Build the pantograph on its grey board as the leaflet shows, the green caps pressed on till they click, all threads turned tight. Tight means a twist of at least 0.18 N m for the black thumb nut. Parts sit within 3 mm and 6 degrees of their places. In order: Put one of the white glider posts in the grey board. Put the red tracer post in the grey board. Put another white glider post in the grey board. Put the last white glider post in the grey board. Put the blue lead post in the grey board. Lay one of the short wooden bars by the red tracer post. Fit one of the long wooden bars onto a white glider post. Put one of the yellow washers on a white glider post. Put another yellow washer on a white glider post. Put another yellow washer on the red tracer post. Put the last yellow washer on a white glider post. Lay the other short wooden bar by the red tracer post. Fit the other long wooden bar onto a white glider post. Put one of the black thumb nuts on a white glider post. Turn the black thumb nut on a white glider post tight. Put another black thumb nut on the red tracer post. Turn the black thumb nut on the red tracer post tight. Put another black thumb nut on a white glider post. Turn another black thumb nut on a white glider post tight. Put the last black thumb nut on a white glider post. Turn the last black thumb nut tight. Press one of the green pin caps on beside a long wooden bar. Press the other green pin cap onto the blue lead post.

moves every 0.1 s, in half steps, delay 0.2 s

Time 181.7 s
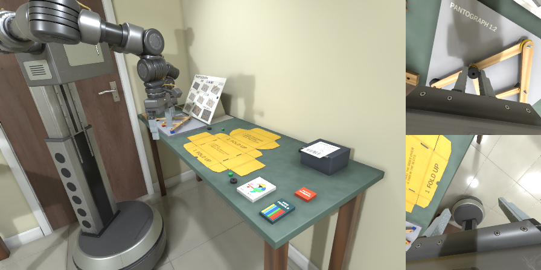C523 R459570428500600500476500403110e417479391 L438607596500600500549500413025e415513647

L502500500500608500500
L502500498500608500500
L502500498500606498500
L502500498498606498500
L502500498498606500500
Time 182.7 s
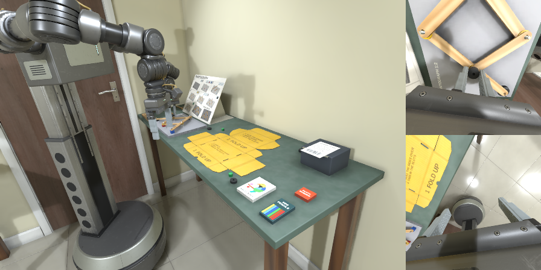C523 R459570428500600500476500403110e417479391 L439607597499600500401499488025e417512647

L500500498500600500510
L500500498500566500508
L500500498500532500500
hold
hold
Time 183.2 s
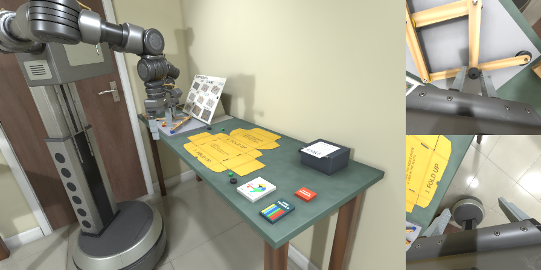C523 R459570428500600500476500403110e417479391 L439607596499600500421499561035e418511647

hold
hold
hold
L500500500500458500500e502494502
L500500500500414500500
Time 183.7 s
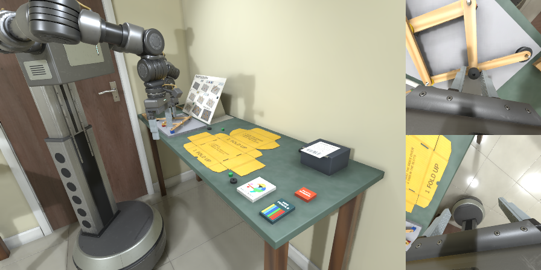C523 R459570428500600500476500403110e417479391 L439607596499600500422499563033e418511647

L500498500500396500500
L500498500500394498500
L500500500500394498500
L500500500500394500500
L500500500500392500500
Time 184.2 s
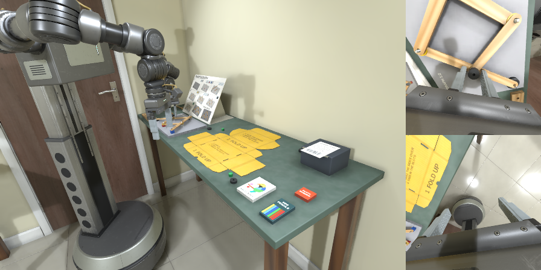C523 R459570428500600500476500403110e417479391 L439607596500600500402500480033e417511647

L500500500500394500500
L500500500500394500500
L500500500500394500500
L500500498500394500500
L498500500500394500500
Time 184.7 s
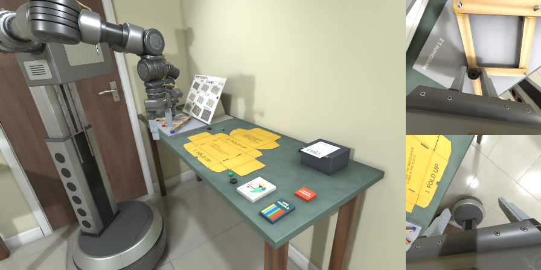C523 R459570428500600500476500403110e417479391 L439607597500600500462500408033e416513647

L498500500500394500500
L500500500500394500500
L500500500500394500500
L500498500500394500500e500500500
L500500500500394500500
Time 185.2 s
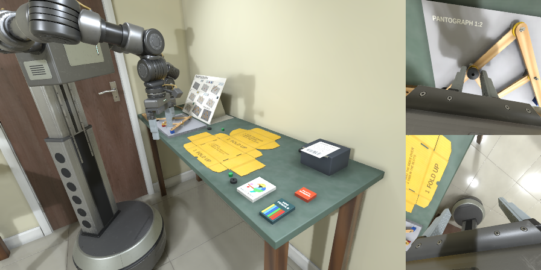C523 R459570428500600500476500403110e417479391 L439607597500600500555500417033e415514648

L500500500500394500500
L500500500500394500500
L500500498500394500500
L498500500500392500500
L498500500500392500500
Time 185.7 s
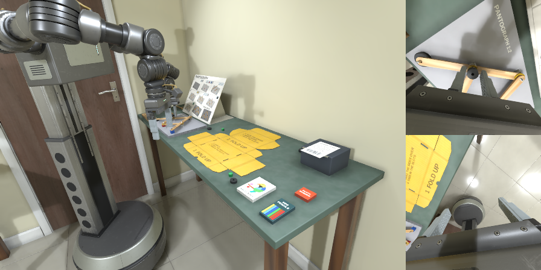C523 R459570428500600500476500403110e417479391 L439607596500600500600500498033e414515647

L500498500500394500500
L500500500500394502500
L500500500500394500500e502500498
L500500500500394500500
L500498500500394500500
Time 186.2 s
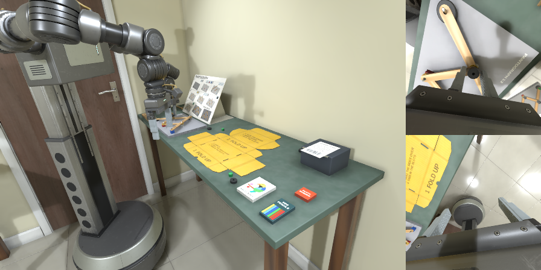C523 R459570428500600500476500403110e417479391 L439607596500600500557500582033e414516647

L500500500500400500467
L500500500500434500500
L500500500500468500500
hold
hold
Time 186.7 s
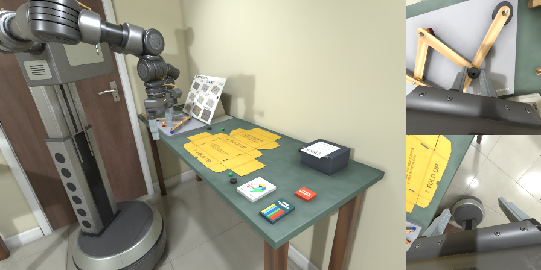C523 R459570428500600500476500403110e417479391 L439607597500600500491500600024e413517647

hold
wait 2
L500500500500542500500
L500500500500586500500
L500500500500604500500
L500500500500606500500
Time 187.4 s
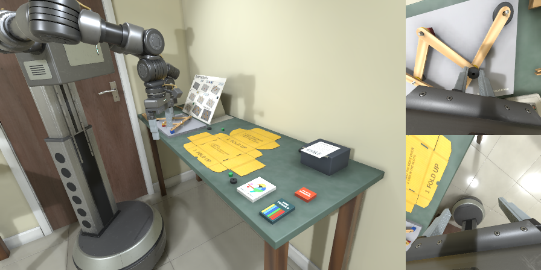C523 R459570428500600500476500403110e417479391 L439607597500600500510500599024e413516647

L500500500500606500500
L500500500500606500500
L502500500500608500500
L502500500500608498500
L502500500500606498500
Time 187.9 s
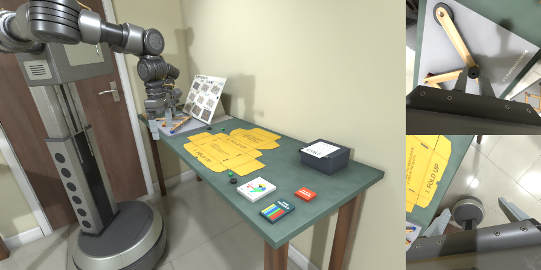C523 R459570428500600500476500403110e417479391 L439607596500600500588500547024e414516647

L502500502500606498500
L502500502500606498500
L502500500500606498500e508490500
L502500500502606498500
L502500500500608500500
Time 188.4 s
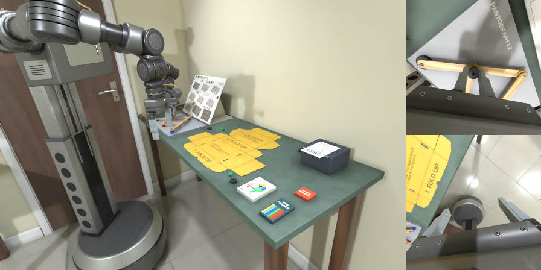C523 R459570428500600500476500403110e417479391 L439607596500600500589500454024e415514648

L502500498500606500500
L502500498500606500500
L500500498498606498500
L500500498498606500500
L500500498500606500500
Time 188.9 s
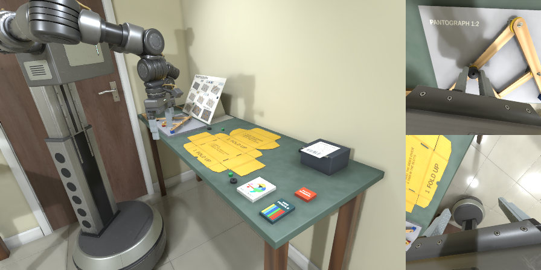C523 R459570428500600500476500403110e417479391 L439607597500600500512500401024e416513647

L500500498500606500500
L500500500498608500500
L500500500498608500500
L500500500500606500500
L500500500500606500500
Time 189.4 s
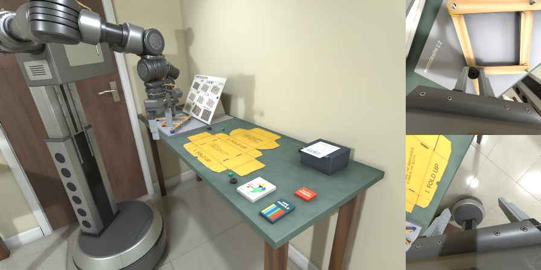C523 R459570428500600500476500403110e417479391 L439607596500600500424499435023e416512648

L502500500500606500500
L502500500500606500500
L502500500500606498500
L502500500500600498510
L502500500500568498500e504492500
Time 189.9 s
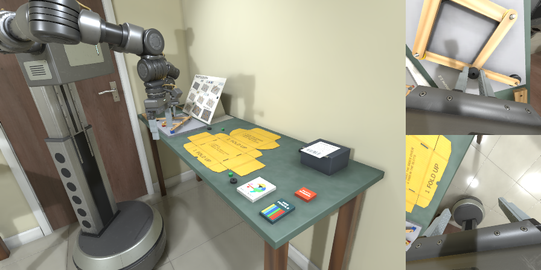C523 R459570428500600500476500403110e416479391 L439607596499600500403499525023e417512647

L502500500500532500500
hold
hold
hold
hold
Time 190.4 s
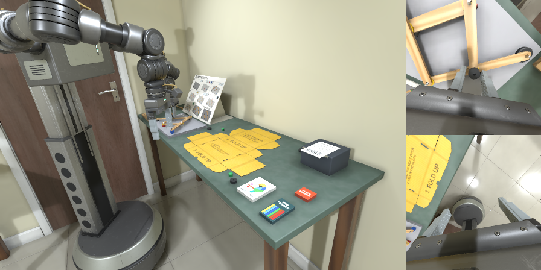C523 R459570428500600500476500403110e416479391 L439607596499600500422499563033e418511647

hold
L500500500500456500500
L500500500500414500500
L500500500500394500500
L500500500500394498500
L500500500500394500500
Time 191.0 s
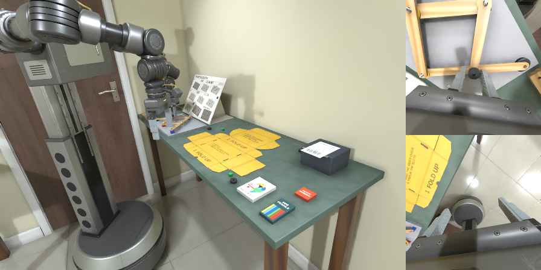C523 R459570428500600500476500403110e417479391 L439607596499600500404499528033e417511647

L500500500500394500500
L500500500500394500500
L500500500500394500500
L500498500500394500500
L500500500500392500500
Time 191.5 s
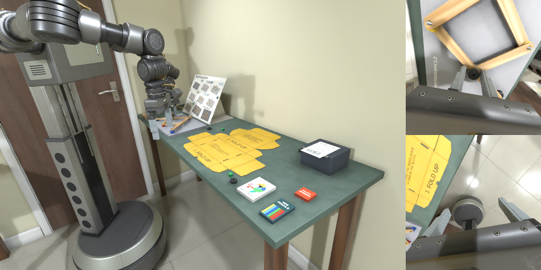C523 R459570428500600500476500403110e417479391 L439607596500600499423500436033e416512648

L498500498500392500500
L498500500500394500500
L500498500500394500500e502500498
L500500500500394500500
L500500500500394500500
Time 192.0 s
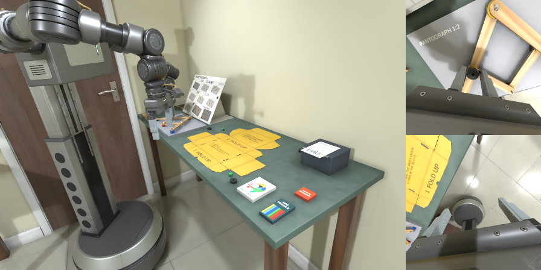C523 R459570428500600500476500403110e417479391 L439607597500600499510499401033e415513648

L500500500500394500500
L500500500500394500500
L500500500500394500500
L500500500500394500500
L500500500500394500500
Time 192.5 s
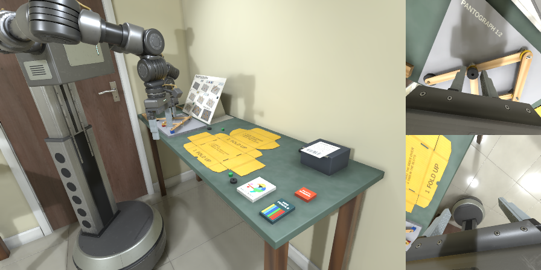C523 R459570428500600500476500403110e417479391 L439607597501600500588499453033e414514648

L498500500500394502500
L498500500500394502500
L500500500500394500500
L500500500500392500500
L500498500500394500500e502498500
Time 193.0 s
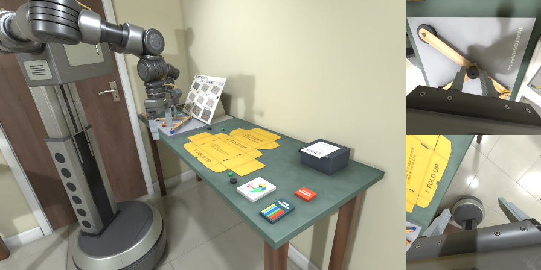C523 R459570428500600500476500403110e417479391 L439607596500600500589500546033e414516647

L500498500500396500500
L500500500500394500500
L500500500500400500467
L500500500500432500500
L500500500500468500500
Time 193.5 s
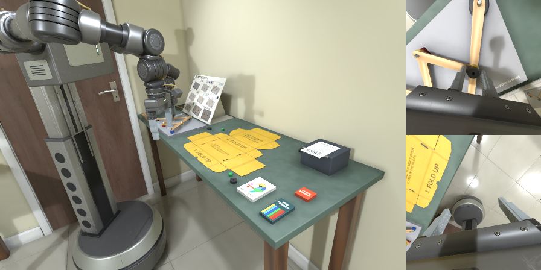C523 R459570428500600500476500403110e417479391 L439607597500600500513500599033e413517647

L500500500500490500500
hold
L498500498500500500500
hold
hold
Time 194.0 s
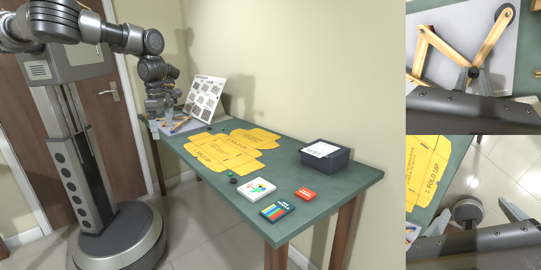C523 R459570428500600500476500403110e417479391 L439607597500600500489500599024e413517647

hold
L500500498500542500500
L500500498500586500500
L500500500500606500500
L500500500500606500500
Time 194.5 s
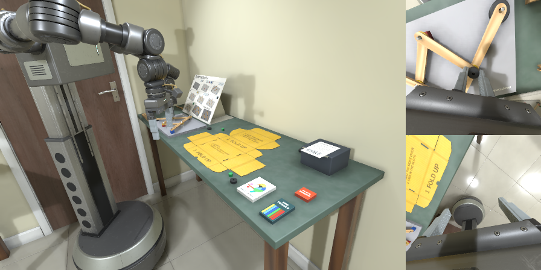C523 R459570428500600500476500403110e417479391 L439607596500600500520499598024e414517647

L500500500500606500500
L500500500500606500500
L500500502500606500500
L500500502500606500500
L502500502502608500500
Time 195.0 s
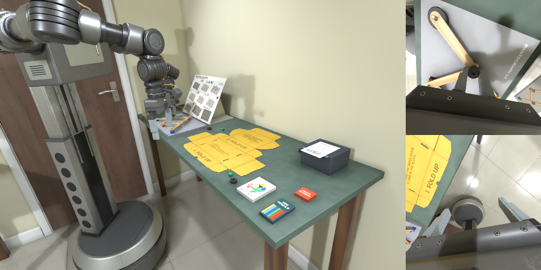C523 R459570428500600500476500403110e417479391 L439607596500600500592500539024e414516647

L502500502502606500500
L502500500500606498500
L502500500500606498500e504488502
L502500500500606498500
L502500500500608500500
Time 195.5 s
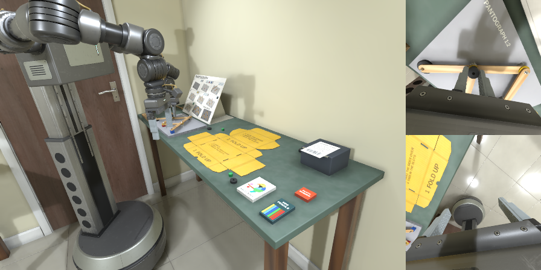C523 R459570428500600500476500403110e416479391 L439607596500600500584500446024e415514647

L500502498500608500500
L500502498500606500500
L500500498500606500500
L502500500500608500500
L502502500500608502500
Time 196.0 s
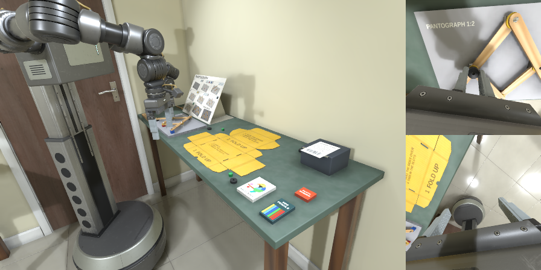C523 R459570428500600500476500403110e417479391 L439607597501600500503500400023e416513647

L502502500500602500500
L502500498500578500500
L502500498500552500500
L502500500500538500500
L502500500500536500500
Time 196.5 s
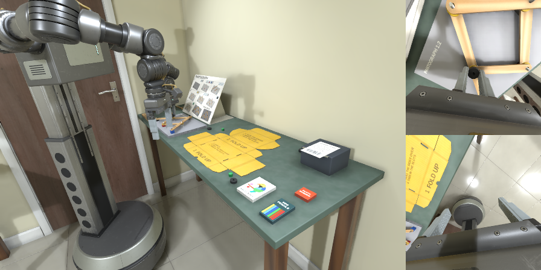C523 R459570428500600500476500403110e417479391 L439607597500600500432500427023e416512647

L502500498500534500500
L502500498500540500500
L502500498500564498500
L500500498500590498500
L500500500500604500500
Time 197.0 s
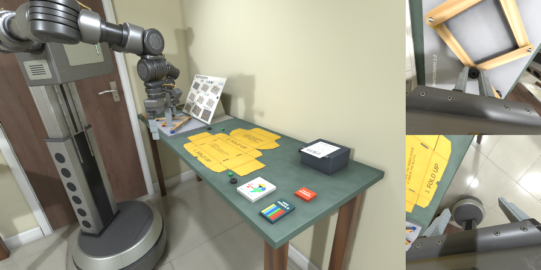C523 R459570428500600500476500403110e417479391 L439607597500600500408499460023e416512647

L502500500500606500500
L502502500500606500500
L500500498500600498510
L500500498500568498500
L500502500500532500500
